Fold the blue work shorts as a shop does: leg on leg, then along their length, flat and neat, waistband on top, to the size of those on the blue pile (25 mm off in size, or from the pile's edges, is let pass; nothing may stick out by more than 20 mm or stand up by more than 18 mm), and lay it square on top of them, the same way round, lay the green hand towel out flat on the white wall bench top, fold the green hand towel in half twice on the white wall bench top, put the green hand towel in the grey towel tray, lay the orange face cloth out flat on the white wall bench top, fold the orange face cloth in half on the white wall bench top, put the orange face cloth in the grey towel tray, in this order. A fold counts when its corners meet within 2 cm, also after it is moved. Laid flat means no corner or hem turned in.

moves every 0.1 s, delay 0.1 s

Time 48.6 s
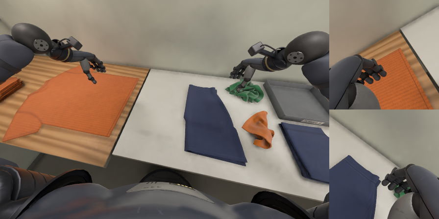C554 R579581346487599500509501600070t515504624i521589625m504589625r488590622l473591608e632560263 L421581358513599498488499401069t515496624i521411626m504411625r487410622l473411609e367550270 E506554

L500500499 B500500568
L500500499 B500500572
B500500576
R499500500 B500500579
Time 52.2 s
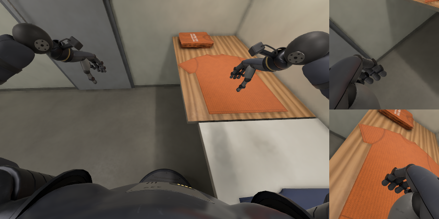C554 R579581346487599500509501600070t515504624i521589625m504589625r488590622l473591608e632560262 L422581358513599497487499401069t515496624i521411626m504411625r487410622l473410609e367550271 E506554

B435500500
B439500500
B444500500
B452500500
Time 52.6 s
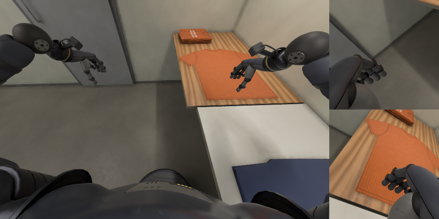C554 R579580346487599500509501600070t515504624i521589625m504589625r488590622l473591608e632560263 L422581359513599498487499401069t515496624i521411626m504411625r487410622l473410609e367550271 E506554

B461500500
B472500500
B483500500
B494500499
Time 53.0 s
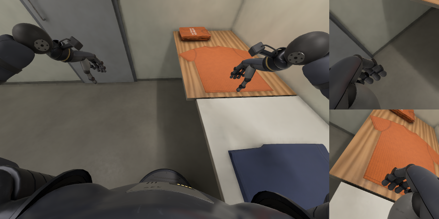C554 R579580346487599500509501600070t515504624i521589625m504589625r488590622l473591608e632560263 L422581359513599498487500401069t515496624i521411626m504411625r487410622l473410609e367550272 E506554

B499500495
B499500488
B496500480
L501498498 B494500473
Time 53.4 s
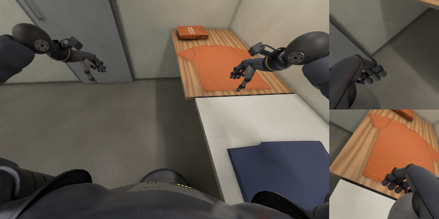C554 R579581346487599500509501600070t515504624i521589625m504589625r488590622l473591608e632560262 L422581358513599497487499401069t515496624i521411626m504411625r487410622l473410609e367550270 E506554

B493500466
R501499499 B492500459
L501501502 B491501452
R501500500 B490501446
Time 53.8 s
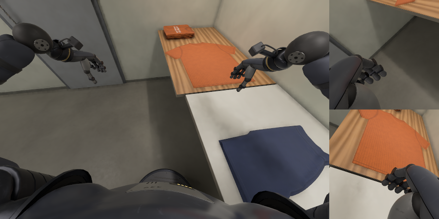C554 R579581346487599500509501600070t515504624i521589625m504589625r488590622l473591608e632560262 L422581359513599497487499401069t515496624i521411626m504411625r487410622l473410609e367550271 E506554

B489501441
R501500499500501500500 B487501437
B486501432
R500500499 B486501427
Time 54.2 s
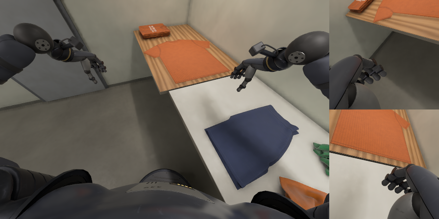C554 R580581346487599500509501600070t515504624i521589625m504589625r488590622l473591608e632560262 L422581359513599497487499401069t515496624i521411626m504411625r487410622l473410609e367550271 E506554

B485501423
L501500500 B485501421
B484501419
R500499499 B484502417
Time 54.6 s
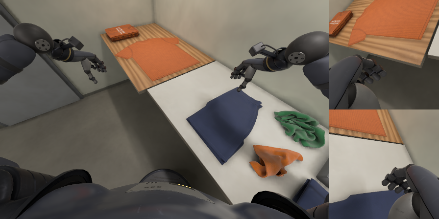C554 R580581346487599500509501600070t515504624i521589625m504589625r488590622l473591608e632560262 L422581359513599497487499401069t515496624i521411626m504411625r487410622l473410609e367550271 E506554

B483502416
B484502416
B484502418
L500499500 B484502418
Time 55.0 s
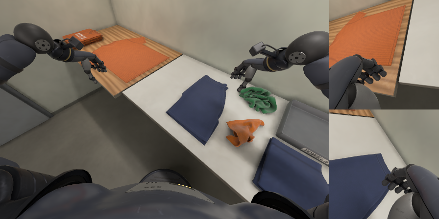C554 R580581346487599500509501600070t515504624i521589625m504589625r488590622l473591608e632560262 L422581359513599497487499401069t515496624i521411626m504411625r487410622l473410609e367550271 E506554

B484502420
B485502422
B485501425
B486501429
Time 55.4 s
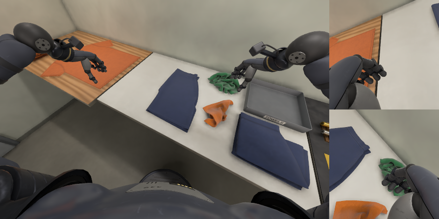C554 R580581346487599500509501600070t515504624i521589625m504589625r488590622l473591608e632560262 L422581359513599497487499401069t515496624i521411626m504411625r487410622l473410609e367550271 E506554

R499500500 B487501433
B488501437
L499501500 B489501442
R499500500 B490501448
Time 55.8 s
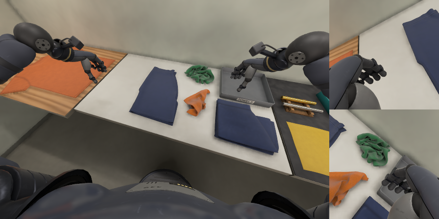C554 R580581346487599500509501600070t515504624i521589625m504589625r488590622l473591608e632560262 L422581359513599497487499401069t515496624i521411626m504411625r487410622l473410609e367550271 E506554

L499500499 B491501454
B493501460
L499500500 B494501467
R499500501 B495501474
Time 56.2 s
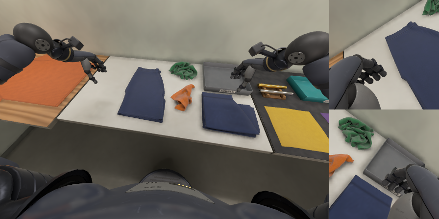C554 R579581346487599500509501600070t515504624i521589625m504589625r488590622l473591608e632560262 L422581359513599498487499401069t515496624i521411626m504411625r487410622l473410609e367550271 E506554

L499500500 B496501482
R499499501500499500500 L498500499 B498501489
hold
hold
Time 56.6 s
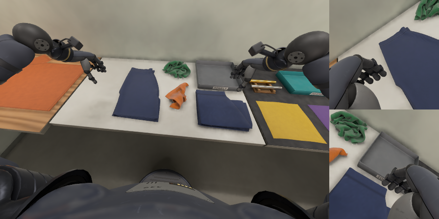C554 R579580346487599500509501600070t515504624i521589625m504589625r488590622l473591608e632560263 L422581358513599498487499401069t515496624i521411626m504411625r487410622l473410609e367550271 E506554

hold
hold
R500500499
hold
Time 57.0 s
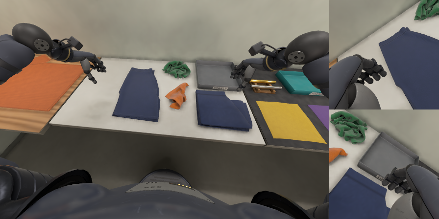C554 R579580346487599500508501600070t515504624i521589625m504589625r488590622l473591608e632560263 L422581358513599498487499401069t515496624i521411626m504411625r487410622l473410609e367550271 E506554

hold
R482504506 L501505504 B500500500
R465508513t500501500 L502509509
R457510517 L502512512
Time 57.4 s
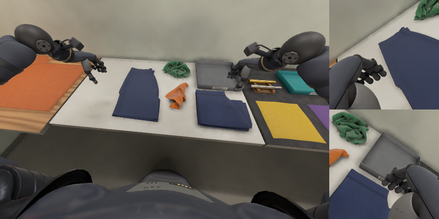C554 R572582349487599500508501600070t515504624i521589625m504589625r488590622l473591608e628562269 L422583360513599498487499401069t515496624i521411626m504411625r487410622l473410609e367550273 E506554

R457509517501501500500 L501512512
R457509515 L502511510501500500500
R458509514i500499500r500499500 L503510509t500499500m500501500r500501500
R459510514 L503511510
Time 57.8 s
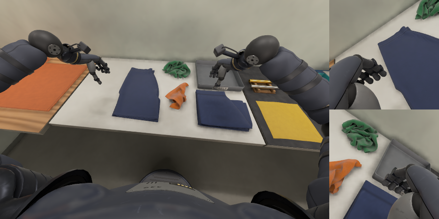C554 R554586356487599501509501600070t515505624i521589625m504589625r488590622l473591608e618565283 L423588365513599498487500401069t515496624i521411626m504411625r487410622l473410609e369552276 E506554

R459510515m500499500l500499500e472504528 L502511511t500498500l500499500
R458511515501500500500e470503527 L502512511501499500500t500499500i500501500
R458510515e469504525 L502512510
R459510514501501500500e468505523 L502512510
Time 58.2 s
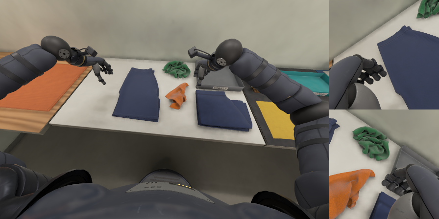C554 R536591362487599501509500600069t515505624i521589625m504588625r488589622l474587610e605567295 L424593369513599499488501401067t515494624i521412626m504411625r487411622l473410609e370553279 E506554

R459511515t500501500i500499500r500499500e467505521 L502512510r500501500
R459513515e466505519 L502513511
R459513515501500501500t500502500i500498500e465505517 L502513511t500499500
R459513514t500501500i500499500m500499500e465504515 L503514510501500499500m500501500
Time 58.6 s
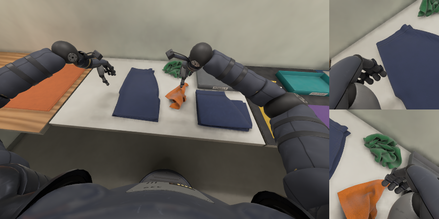C554 R518596368487599502510500599068t515506624i521588625m504588625r488588622l474587610e590569304 L425598374513599499488500401067t515494624i521412626m504411625r487412622l472410609e372555282 E506554

R460514513501501500500r500499500 L503515510l500501500
R460516513 L503516510501499500500i500501500
R461518513502501500500t500501500l499503499 L503518511t500499500i500499500r500501500
R463522512 L504522511i500501500m500501500
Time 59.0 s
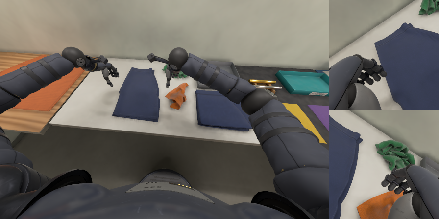C554 R500603374487599503511498599066t515506624i521587625m504587625r488588622l474587610e574571309 L426605379514599500489502401066t515494624i521412626m504412625r487412622l473411609e375558286 E506554

R465526511 L504526510501500500500
R468529510l499504499 L504529510
R470531508e470506500 L504530510
R472534507l499503499e473498501 L504531510
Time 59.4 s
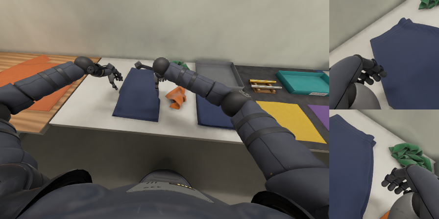C554 R486615379487599504511498599066t515507624i521587625m504587625r488588622l473589609e559575310 L428618384514599501489502401065t515493624i521413626m504413625r487413622l472411609e378562290 E506554

R475536507e472494502 L504533509
R481539506l500499500e475502498 L503535506
R487539504e478511495 L502533504
R494525501 L502521502
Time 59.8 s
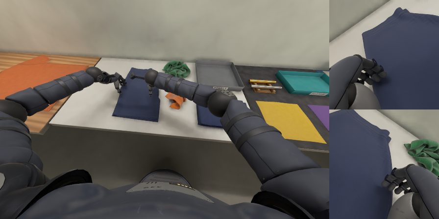C554 R477632381487599504511498599066t515507624i521587625m504587625r488588622l472589609e548576309 L429632386514599501489502401065t515493624i521413626m504413625r487413622l472411609e382568293 E506554

L501507501
R501500500
hold
hold
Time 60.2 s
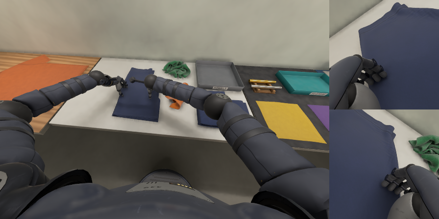C554 R477634382487599504512498599066t515507624i521587625m504587625r488588622l472589609e546577309 L429634387514599501489503401065t515493624i521413626m504413625r487413622l472411609e382569293 E506554

L500500500
R500501500 L501502500
R500503499 L501503499
R500504499 L501504499
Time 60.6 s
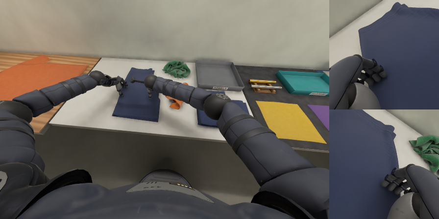C554 R477635381487599504512498599065t515507624i521587625m504587625r488588622l472589609e546577308 L429635387514599501489503401065t515493624i521413626m504413625r487413622l472411609e382569293 E506554

R499504500 L500504500
R499504500 L500505500
L500505500
R500504500m500499500 L500505500
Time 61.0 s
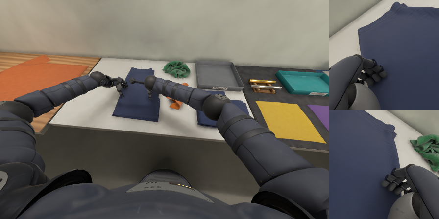C554 R476635382487599504511497599065t515507624i521587625m504588625r488588622l472589609e546578309 L429635387514599502489503401065t515493624i521413626m504413625r487413622l472411609e383570294 E506554

R500505501t500499500m500499501
L500506500t500500501
Rm500499501
R499506500 Lr500499500
Lt501500500
Rt500500501 Lt501498500i500502500m500501500r500505500l500505500
Lt501491499i500505500m500503500
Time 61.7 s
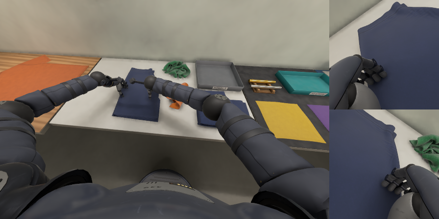C554 R476635382487599505512497599066t515507624i521587625m504587625r488587622l472589609e545578309 L429635388514599501489503401065t515493625i521413626m504413625r488413622l473411609e383570294 E506554

R500505500 Lt501484499i500509500m500505500r500505500l500505500
Lt501485499m500505500r500505500l500503500
Rt500499500i500498500r500497500l500498500 L500506500t500490500i500506500m500506500r500507500l500505500
Rt500504500i500496501m500498500r500494500l500494500 Li500504500m500507500r500509500l500507500
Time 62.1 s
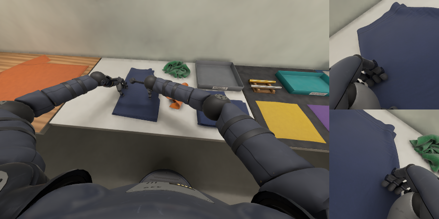C554 R476635382487599504511497599065t515507625i521587625m504587625r488587622l473589609e545578309 L430635387514599501489503401048t516482624i521421626m504417625r488417622l473417609e383570294 E506554

Rt501509499i500494500m500497499 Lt500498500m500506500r500509500l500507500
Rt501512499i500493500m500496499r500496500 Li500502500m500505500r500508500l500506500
Rm500496500r500497500l500498500 Li500502500m500504500r500507500l500505500
Ri500495500m500494501r500494500l500496500 Lt500499500
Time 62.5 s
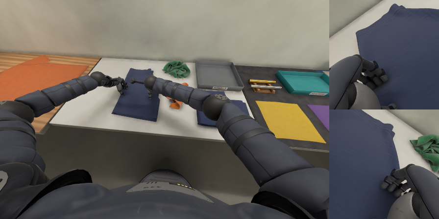C554 R476635382487599504511497599055t516513624i521580625m504585624r488582622l473583609e545578309 L430635388514599502489503401042t516481624i521425626m504424625r488426622l472425609e383570294 E506554

R500505501t500504500i500498500m500496501r500496500 Lt499500500i500500499m500501500r500502500l500501500
Rt499499500i500502500m500498500r499500500l500501500 Lt499504500i500496500m500496500r500495500l500496501
Rt499495500i500506500m500501500r500506500l500505500 Lt499508500i500491500m500491500r500489500l500487501
Rt499494500i500507500m500502500r500507500l500507500 Lt500510500i500491500m500491500r500488500l501489500
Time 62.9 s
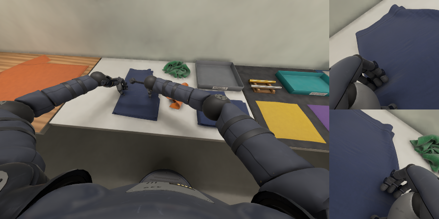C554 R476635382487599505511497599051t516515624i521579625m504583625r487579622l472581609e545578309 L430635388514599502489503401043t515482624i521424625m504424625r488426622l472425610e383570294 E506554

Rt499493500r500506500l500505500 Lt500510500m500492500r500489500
Rt499493500i500502500m500502501 Lt500509500i500497500m500494500r499492500l500496499
Rt499494500m500502501r500501500 Lt499508500r499494500
Rt499495500m500502501
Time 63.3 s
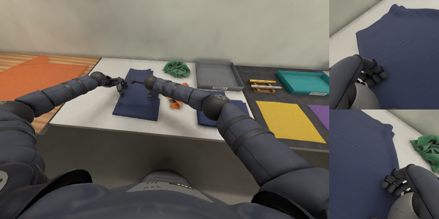C554 R476635382487599504511497599059t515510624i521584625m504584625r487585622l472587609e545578309 L430635387514599502489503401059t515490624i521416625m504415625r488414622l473414609e383570294 E506554

R500506500t500504500i500498500m500500501r500494500l500494500 Lt500499500i500501500r500502500l500504500
Rt500511500i500496500m500498500 Lt500489500i500505500m500502501r500507500l500505500
Rt501518499i500492500m500497500 Lt501479498i500509499m500505500r500508500
Rt501520498i500491500m500495500r500497500l500498500 Lt502470496i500513499m500508500
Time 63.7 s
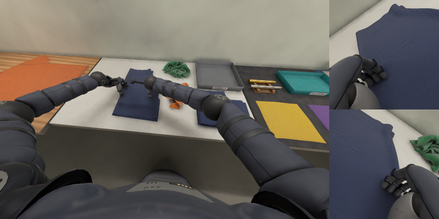C554 R476635382487599505511497599055t516513624i521582625m504583625r487580622l472581609e545578309 L430635387514599501489503401057t515488624i521418625m504415625r487416622l473418609e383570294 E506554

R501505501t501522496i500489499m500492499r500496500l500497500 Lt502469493i500515498m500510499r500506500l500503500
Rt500512498m500492500r500494500l500495500 L500506500t501483496m500509499r500508500l500506500
R500505500t500505499i500496499r500496500 Lt500495498i500505499r500506500
R500505499t499493501i500502500m500497500r500499500l500499500 L499506499t499510503i500497501m500501500r500502500l500501500
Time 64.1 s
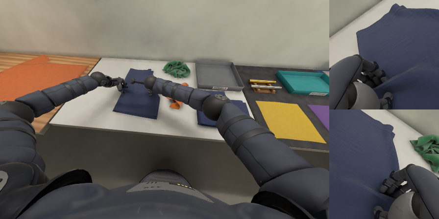C554 R476636382487599505511497599027t516533622i521570624m504578624r488576622l472577609e545578308 L430636387514599502489504401016t517459619i521432624m504424624r487423621l472422609e383570294 E506554

Rt499486503i500506501m500500501r500503500l500503500 L499506499t498521505i500491502m500498501r500498500l500497500
Rt499484502i500507501l500504500 Lt498523504i500490501m500497501r500497500l500496500
Rt499486502r500503500 Lt499520503i500493501m500497502
Rt499488501r500503500 Lt499517501i500496500m499497501r500497501
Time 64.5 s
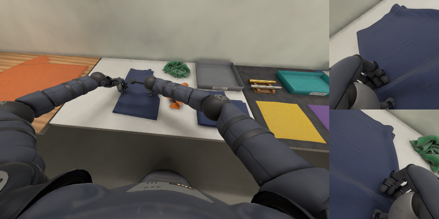C554 R476636382487599505511496599041t516521624i521576625m504578625r488577622l472580609e545578309 L430636388514599502489504401037t516476623i521424625m504424624r488423621l472420609e383570294 E506554

R500506500t499491501r500501500 Lt499513501i500499500m499497501
Rt499492500 Lt499511501
R500507500t499503500i500498500r500494500l500495500 Lt500496500i500502500m500501500r500506500l500506500
Rt500514498i500494499m500497500 Lt501484498i500506499m500503499
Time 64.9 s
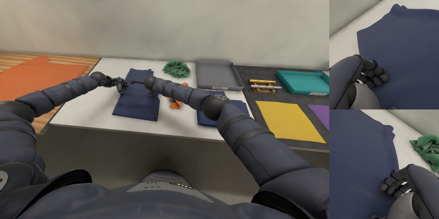C554 R476635382487599505511497599049t516514624i521577625m504578625r488578622l472580609e545578309 L430635388514599502489503401051t515488625i521422625m504422625r487421622l472420609e383570294 E506554

R500506500t501526495i499488498m500495499 Lt502471494i500512498m500507498r500506500
Rt502532491i499486497m500492498 Lt503463489i500517496m500509498
Rt502527491i499486497m500490498r500497500l500497500 Lt502471491i500515497m500509499r500505500l500503500
R500506499t501512497i500492499m500491500r500495500l500495500 Lt501488497i500509499m501507500r500507500l500506500
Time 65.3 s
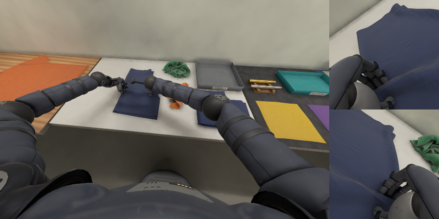C554 R476636382487599505511497599015t517539619i520565623m504574623r488572621l472575609e545578308 L430636388514599502489504401011t517459618i521435623m504430623r488427621l472426609e383570294 E506554

Rt500501501i500496500r500494500l500494500 Lt499501502i500504500r500508500l500507500
Rt499496503i500498501r500494500l500494500 L499507499t499504503r500508500l500507500
R500506500t499495503r500494500l501495500 Lt499504502i500502500m500502500l500503500
Rt499494503i501500501m500497501l501496500 Lt499508503i500499501m500500501r500502500l500499500
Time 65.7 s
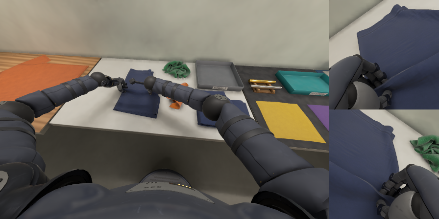C554 R476636382487599505511496599010t517541620i520563624m504569624r488567621l472568609e545578308 L430636388514599503489504401009t517459621i521436624m505434624r488433622l472433609e383570294 E506554

Rt499497502i501499500m500497501r500496500l500497500 Lt498511503i500498501r499500500
R500506499t499498501r500496500l500497500 Lt498511503i500497501r500499500l500497500
Rt500504499i500496499m500496500 Lt499503502i500499501m500499501l500504500
Rt500507498i499495499m500495500r500497500l500498500 Lt500493498i500504499m500501500r500501500
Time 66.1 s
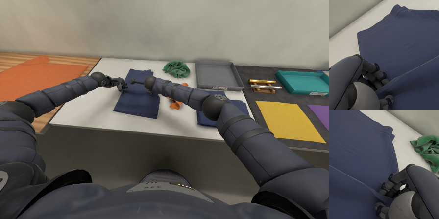C554 R476636382487599505511496599012t517538622i521562624m504567624r488563622l472564609e545578309 L430636388514599502489504401018t515468623i521434625m504434624r488433621l472431609e383570294 E506554

R500506499t500506498 Lt501485495i499509497m500503499r500502500
Rt500505499i500497499r500497500l500499500 Lt501484495i499509497m500504499
Rt500512496i500493498m500494499l500498500 Lt502480492i499511497m500506499r500503499
Rt501514494i500492497 Lt503477489i500514496m500507498r500504499
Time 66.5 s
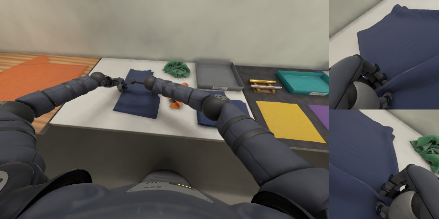C554 R476636382487599505511496599009t516539622i521560624m504565625r488562622l472563609e545578308 L430636388514599502489504401008t516460621i520438624m504436624r488433621l472436609e383570294 E506554

Rt502523489i499486495m500491497r500497499 Lt503476488i500515495m500508498l500501500
Rt503524488i499484494m500492497l500499500 Lt503475487i500516494m500508497l500502500
hold
Rt502522489m500492498r500497500l500499500 Lt503475487i499517494m500509497r500502500l501502500
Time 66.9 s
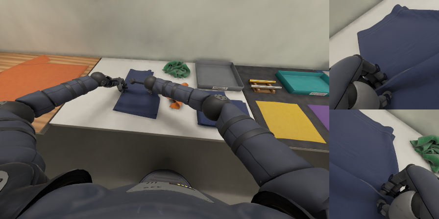C554 R476636382487599505511496599002t517544620i520561625m504562624r487561622l472561609e545578309 L430636388514599502489504401005t516458621i522438624m504437624r488436620l472438609e383570294 E506554

Ri500482493l500499500 L499507499
Rr500496500
Rt503523488i500481493m500491497l500498500 Lt503474487r500502500l500501500
Rr501493497
R501506500 Li498518493r500503500
Ri499480492 Lm501510497l500501500
Rm501491497 Lt503474486
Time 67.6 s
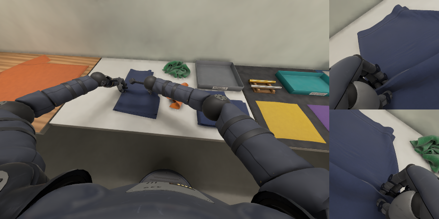C554 R476635382487599505511496599002t517545620i521561625m504561624r488558621l472558609e545578309 L430636388514599502489504401005t516458622i521438625m504437624r488437621l473440609e383570294 E506554

Rr500497499 Lr500503499
Lr500503499
Rl500499500
hold
Lr500502500
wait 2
Lt504473486r500502499
R500505500 L499506499
R501501501498501500500 L499502499497499500500
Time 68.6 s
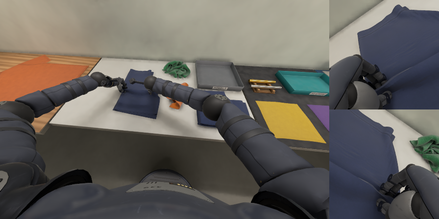C554 R476635382487599505511497599002t518544621i522561625m504561625r488558621l472557609e545578309 L430636388514599502489504401005t516458622i519438625m505438625r488440620l473440609e383570294 E506554

R501497501t502524487 L499497500i501519493l500501500
R501493502499501501500m500491496 L500493500
R501488502i498480492r501496499 L500489501
R501484501 L500485501
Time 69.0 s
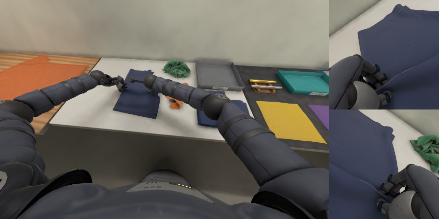C554 R477633382486599503512498599002t517544621i522561625m504561625r487557621l472557609e546576308 L430633387514599500489501401004t516458622i522438625m505439625r488441620l473441609e383568293 E506554

R500482501m500491496 L500482502i498519493m500509496
R500481502r500496499 L500480502
R500479503e501485505 L500479502
R501476502e503480506 L501476502
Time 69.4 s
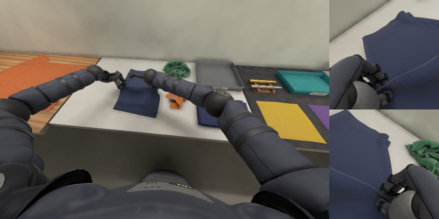C554 R476626383486599503512498599001t517545621i522561626m503560625r488556621l472557609e547572310 L430626388514599500490502401004t516458622i522438625m505439625r488441620l473441609e382566294 E506554

R501473502r500496498e502478506 L501474503t503472485l500501500
R501472503 L501471503m500510496
R501471503 L501471503
R501470502 L500470503i498520492
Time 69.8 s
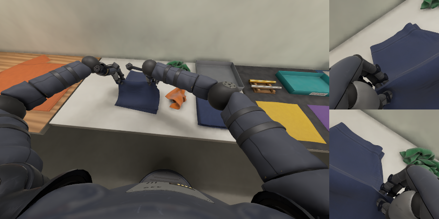C554 R477614384486599503512498599001t517545621i522561626m503560625r487555621l472557609e548564312 L430614389514599500490502401004t516458622i522438625m505439625r488441620l472442609e382562294 E506554

R500468503502500499500 L500468503502500499500r500501500
R500468502505500499500e504478503 L501467502504500499500
R500467501506500499500e506472503 L500467502506500500500
R501467502506500499500e505476502 L500467502507500500500r500502500e496489497
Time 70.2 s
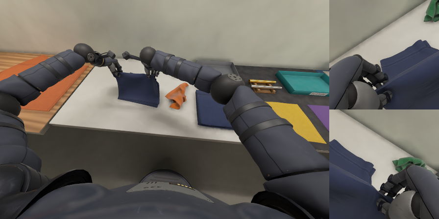C554 R477601385487599508512494599001t517545621i522561626m503560625r487555621l472557609e549555313 L430601390515599504490505401004t516458622i522439625m505439625r488441620l472442609e381559294 E506554

R501468502506500499500e503483501 L500467502507500499500
R501468502507500499500e503486501 L501468502506500499500
R501468502507500500500m501491496e503486501 L500468503506500499500r501503499
R501467503506500500500e502483500 L500467503507500499500
